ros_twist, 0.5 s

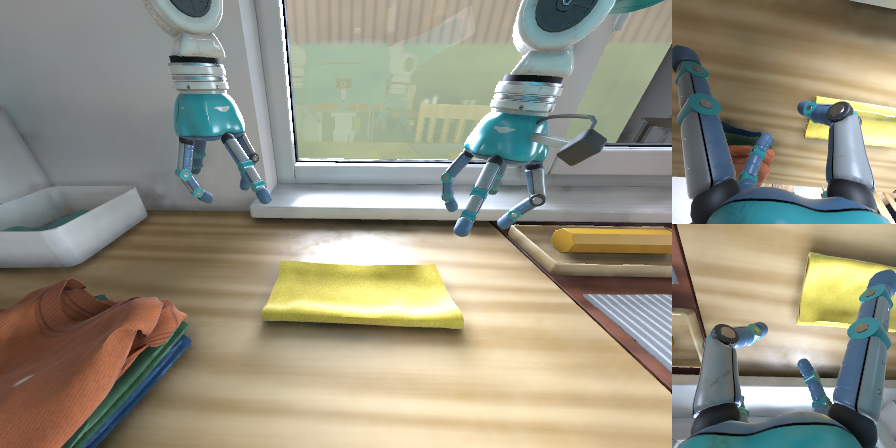R 467 -199 121, -1 6 -100, 64 77 5, 52, tips 0 -32 123, 95 0 110, 0 33 123, -92 0 112. L 506 164 140, 0 0 -100, 78 -63 0, 44, tips 0 29 123, 95 0 110, 0 -29 123, -96 0 108. Base. Head 0 30. Camera 168 0 274, 86 0 -50, 0 -100 0

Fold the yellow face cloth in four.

right_twist: {linear: {x: -0.008, y: 0.021, z: -0.008}, angular: {x: -0.05, y: 0.01, z: 0.41}}
right_gripper: {position: 0.050}
right_thumb: {thumb_x: 0.000, thumb_y: 0.002, thumb_z: 0.000}
right_index: {index_x: 0.000, index_y: 0.000, index_z: 0.000}
right_middle: {middle_x: 0.000, middle_y: -0.002, middle_z: 0.000}
right_ring: {ring_x: 0.000, ring_y: 0.000, ring_z: -0.001}
left_twist: {linear: {x: -0.018, y: -0.029, z: -0.010}, angular: {x: 0.00, y: -0.03, z: 0.53}}
left_gripper: {position: 0.044}
left_thumb: {thumb_x: 0.000, thumb_y: 0.000, thumb_z: 0.000}
left_index: {index_x: 0.000, index_y: 0.000, index_z: 0.000}
left_middle: {middle_x: 0.000, middle_y: 0.000, middle_z: 0.000}
left_ring: {ring_x: 0.000, ring_y: 0.000, ring_z: 0.000}
cmd_vel: {linear: {x: 0.000, y: 0.000}, angular: {z: 0.000}}
head: {pan: 0.00, tilt: 0.00}
